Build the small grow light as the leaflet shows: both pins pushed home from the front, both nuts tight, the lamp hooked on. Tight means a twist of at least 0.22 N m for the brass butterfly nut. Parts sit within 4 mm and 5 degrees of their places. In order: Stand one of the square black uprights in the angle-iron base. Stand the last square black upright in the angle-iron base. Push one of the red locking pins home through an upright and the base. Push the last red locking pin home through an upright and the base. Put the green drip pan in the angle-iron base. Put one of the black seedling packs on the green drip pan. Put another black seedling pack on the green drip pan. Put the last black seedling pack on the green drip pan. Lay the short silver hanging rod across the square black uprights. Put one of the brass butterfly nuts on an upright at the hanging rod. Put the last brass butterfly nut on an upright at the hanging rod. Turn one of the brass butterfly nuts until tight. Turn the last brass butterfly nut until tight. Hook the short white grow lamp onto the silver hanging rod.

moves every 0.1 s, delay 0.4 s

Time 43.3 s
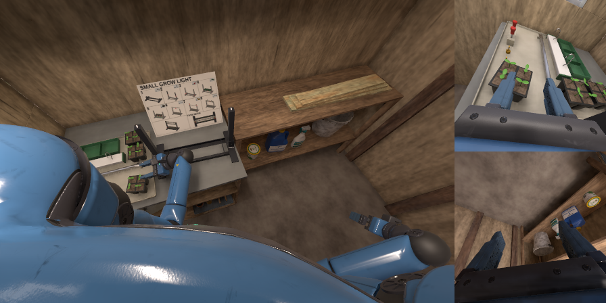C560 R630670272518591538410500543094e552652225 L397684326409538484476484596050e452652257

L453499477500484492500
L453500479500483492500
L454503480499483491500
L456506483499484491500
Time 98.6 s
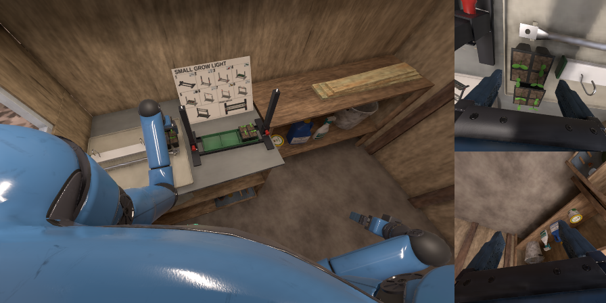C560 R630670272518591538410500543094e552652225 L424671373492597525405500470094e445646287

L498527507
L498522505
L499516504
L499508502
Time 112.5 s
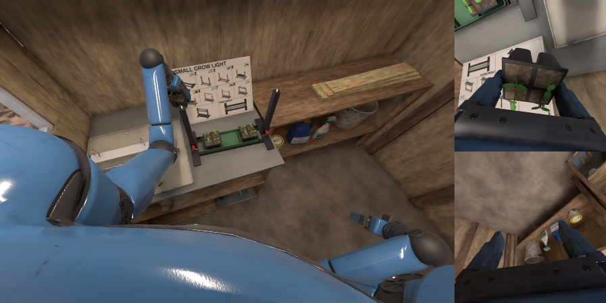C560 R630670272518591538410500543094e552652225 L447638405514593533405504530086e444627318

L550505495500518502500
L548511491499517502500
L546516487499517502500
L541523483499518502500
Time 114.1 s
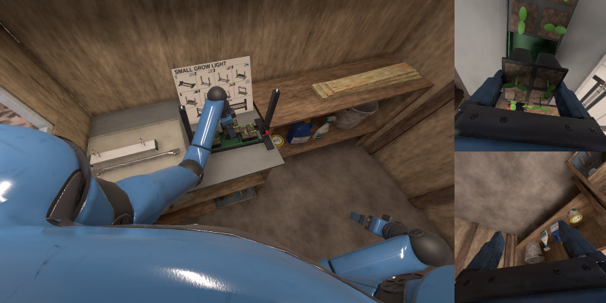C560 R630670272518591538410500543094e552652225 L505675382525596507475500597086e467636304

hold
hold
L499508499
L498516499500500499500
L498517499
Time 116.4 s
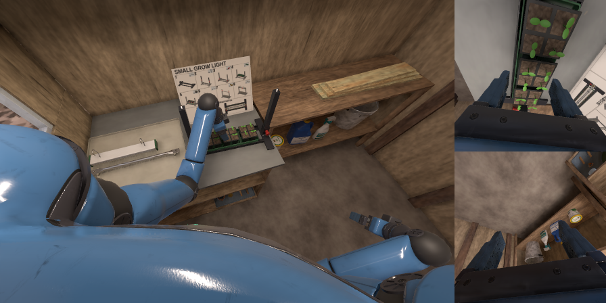C560 R630670272518591538410500543094e552652224 L495667371523595519472488595063e462645290

L457513469499502496500
L454515476498503496500
L453517486498504496500
L453518501500505495500
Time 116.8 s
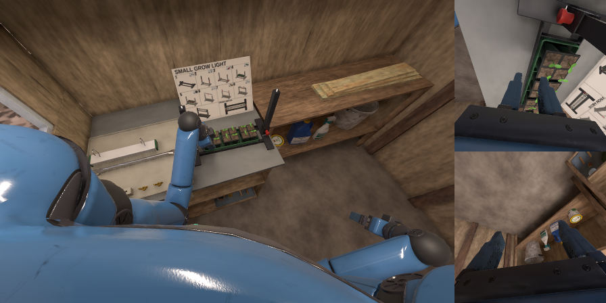C560 R630670272518591538410500543094e552652225 L480667353524594524470483594030e454651270

R500500501 L453518515502506495500
L457516528505506496500
L462513536508506497500
L469511540511506498500
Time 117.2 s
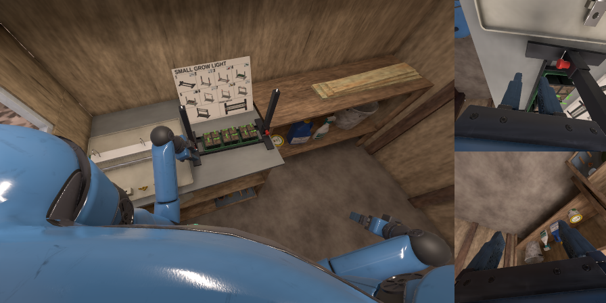C560 R630670272518591538410500543094e552652225 L460673343532592521474487596030e452652259

L475509541512505499500
L482506534510503500500
L488503524508502500500
L494501513505501500500
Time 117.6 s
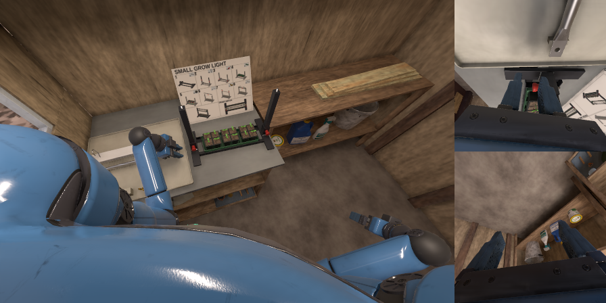C560 R630670272518591538410500543094e552652224 L442680353540588524482482597030e447651268

hold
hold
L500500500
R500499500
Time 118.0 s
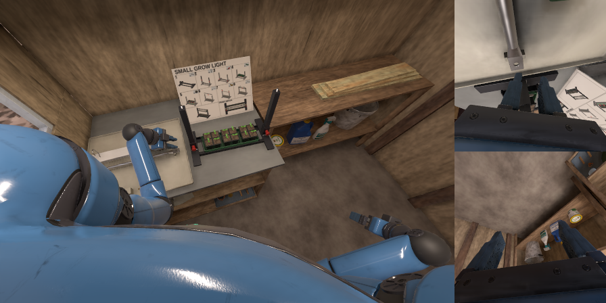C560 R630670272518591538410500543094e552652225 L433683368544583535487468594030e442649276

R500495500e500495500 L500495500e500495500
R500487500e500486500 L500486500e500487500
R500479500e500480500 L500479500e500480500
R500475499e501479500 L500476500e500479500
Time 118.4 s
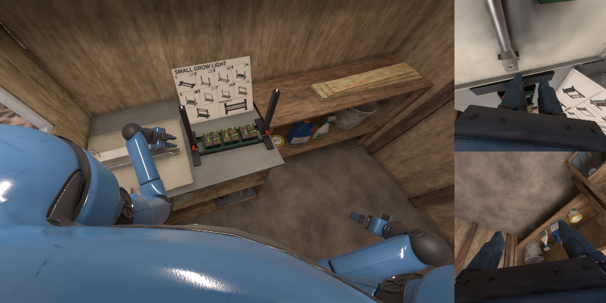C560 R630670272518591538410500543094e552652225 L433683369544583536487466593030e441649277

R500475499e502480501 L500475500e500480500
R500479500e501480500 L500478500e500480500
R500485501e497480499 L500485500e500480499
Re497487499 Le501488499
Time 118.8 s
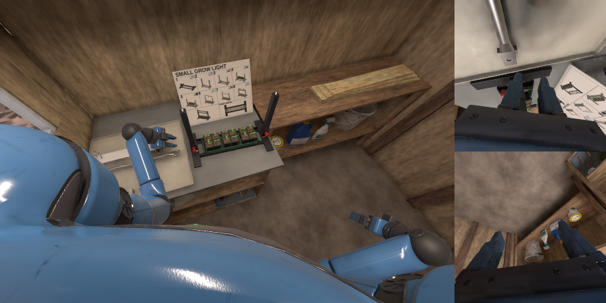C560 R630670272518591538410500543094e552652225 L433683369544583536487466593030e441649277

hold
hold
hold
hold
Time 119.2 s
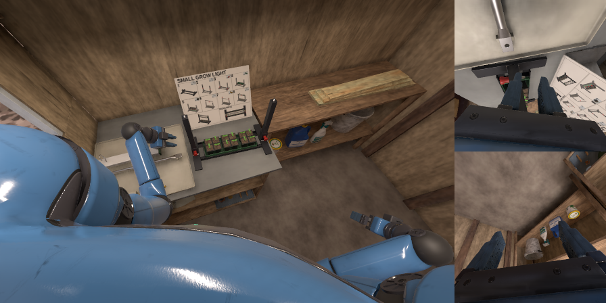C560 R630670272518591538410500544094e552652225 L433682369544583536487466593030e441649277

B500501501
B497506505
B493514513
B488524521
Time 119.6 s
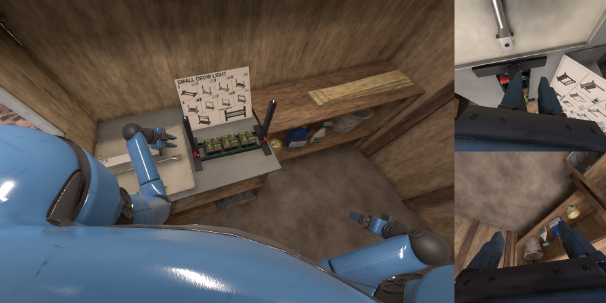C560 R630670272518591538410500543094e552652225 L433683369544583536487466593030e441649277

B484531528
B481536532
B481536533
B483533530
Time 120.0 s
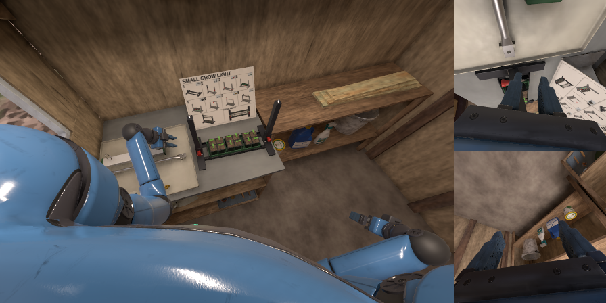C560 R629671272518591538410499543094e551652224 L432683369543583536487466593030e441649277

B486528526
B490520519
B494510510
hold
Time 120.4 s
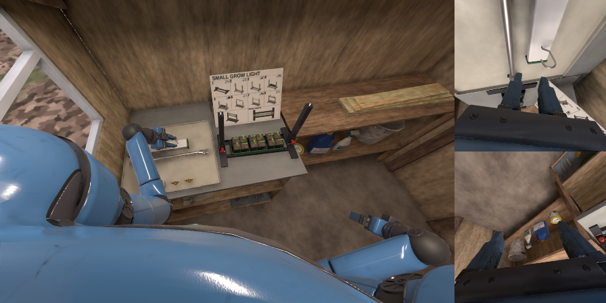C560 R631670272519591538410500543094e556652224 L433684369544582536487466593030e446649278

hold
hold
hold
hold
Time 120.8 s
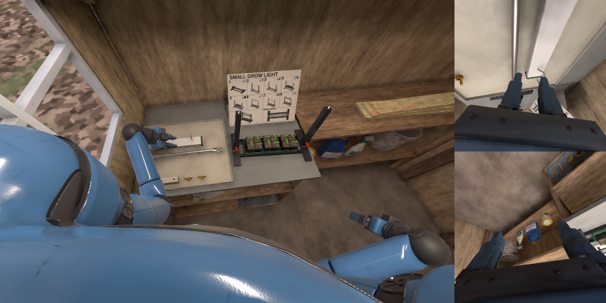C560 R631670272519590538410500544094e553652225 L433683369544582536487466593030e443649277

hold
hold
hold
hold
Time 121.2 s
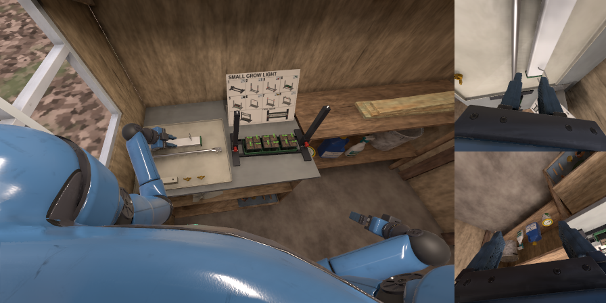C560 R630671272518591538410500543094e551652224 L432683369543583536487466593030e441649277

L500500500
L499505500496500499500
L498510499492500498500
L497514497489500498500
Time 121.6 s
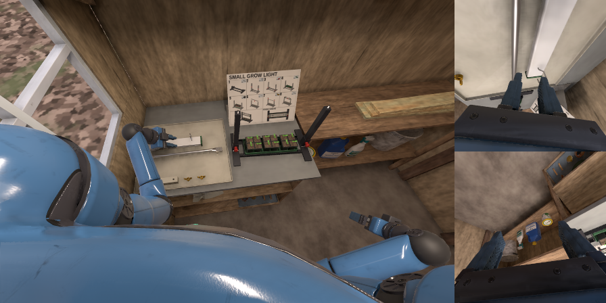C560 R630670272518591538410500543094e552652225 L433683369544583536487466593030e441649277

L497516496486500498500
L497516496486500497500
L499515496487500497500
L501514497489500498500
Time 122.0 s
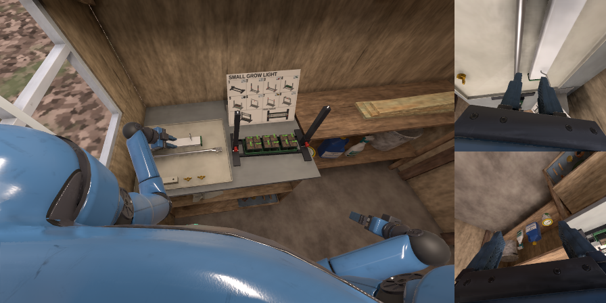C560 R630670272518591538410500543094e552652225 L432686368545584529487474596030e440648279

L503511499493501499500
L503506499496500500500
L502502499499500500500
hold
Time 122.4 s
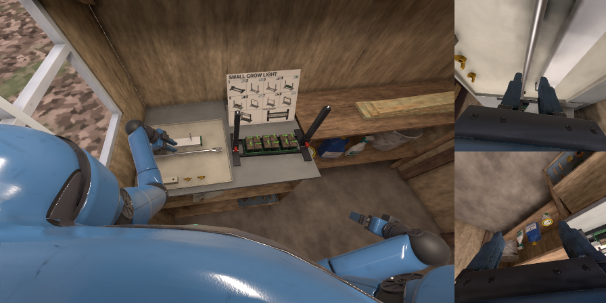C560 R630670272518591538410500543094e552652224 L431694367549586511486495599030e437645287

hold
L505509502
L511519504500501500500
L513522504
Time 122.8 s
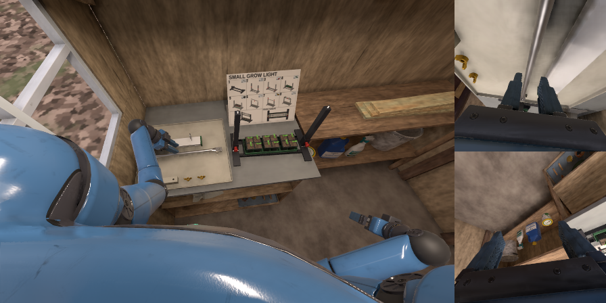C560 R630670272518591538410500543094e552652225 L433696366550587507487500599030e436644290

L512521503
L511518501
L508513500
L504507500
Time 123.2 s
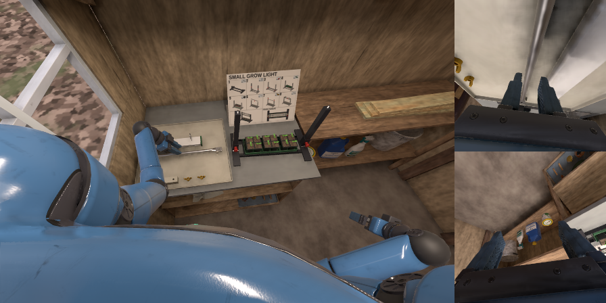C560 R630670272518591538410500543094e552652225 L436702368550586506488500599030e437644290

hold
hold
L500499500500500500470
hold
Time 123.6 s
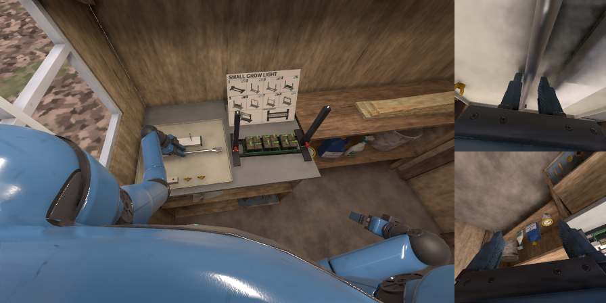C560 R630670272518591538410500543094e552652225 L440709368550587506488500599030e438644291

L500500500
hold
hold
hold
hold
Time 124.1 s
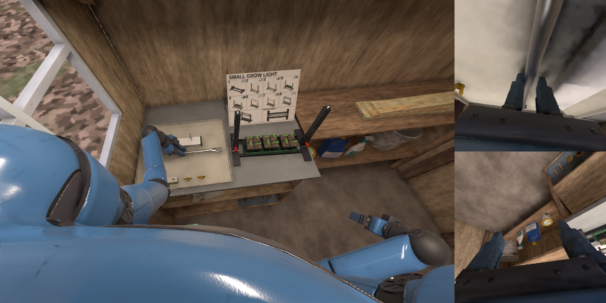C560 R630670272518591538410500543094e552652225 L440709368550587506487500599017e439644291

hold
L500489500
L500479500
L500476500
L500479499
L500487500
hold
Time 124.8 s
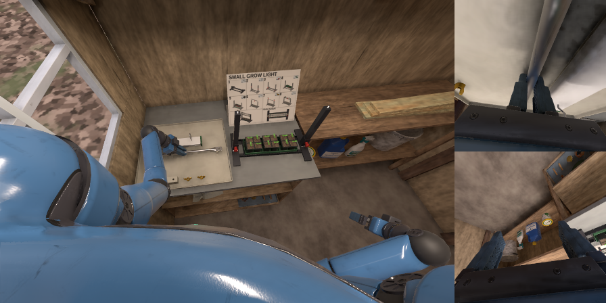C560 R630670272518591538410500543094e552652224 L440707368550587506487500599015e439644290

L500499500
hold
R500499502 L501497499
R499494511502501502500 L506489498501502500500
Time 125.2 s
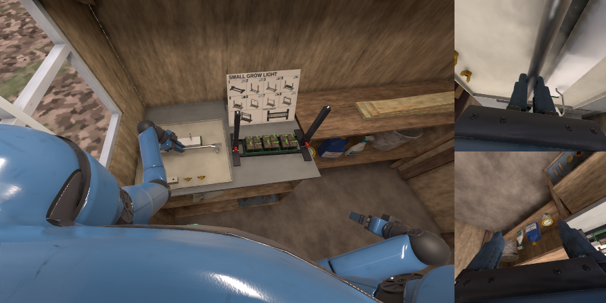C560 R630670272518591538410500543094e552652225 L440699368550587506487500599015e439645290

R497489523504503505500 L514480496503504500500
R495483536505505508500 L524471493505506500500
R495479545506506510500 L532465490506506499500
R494477549507506510500 L538465488506505499500
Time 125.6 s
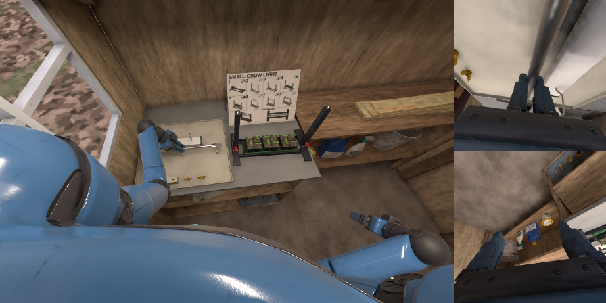C560 R630670272518591538410500543094e552652224 L440699368550587506487500599015e439645289

R494475550508506510500 L542468488505503499500
R493475550508506510500 L544470489504501499500
R493475550508505511500 L545471491503499499500
R494475550508505511500 L546472494502498499500
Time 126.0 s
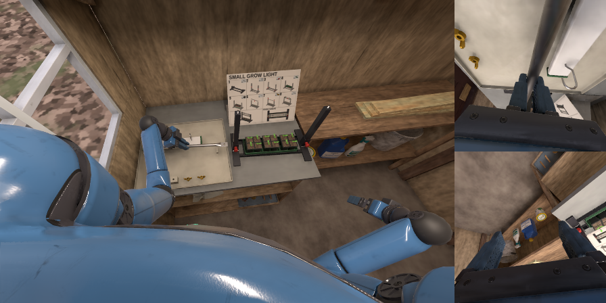C560 R628663287512589543414487549094e561652229 L450687365550586509495493600015e443647284

R494475550508506510500 L547473496502498499500
R494475551508507510500 L547472498501497499500
R494475551508506511500 L546472500501497499500
R494475550508506510500 L546472502501497499500
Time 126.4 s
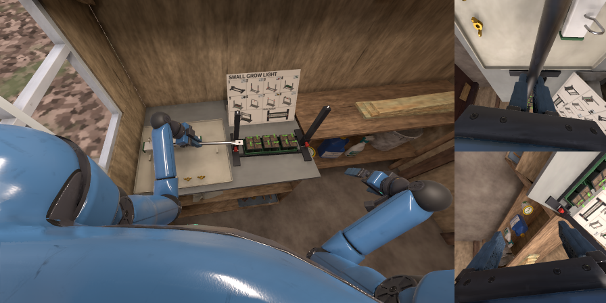C560 R625653310502585552422469554094e573650239 L469673360550586514496486599015e449649278

R494474550508506510500 L546472504500496500500
R495474550508506510500 L545471505499496500500
R495475550508506510500 L545471506499497499500
R495476548507506510500 L545471508499497499500
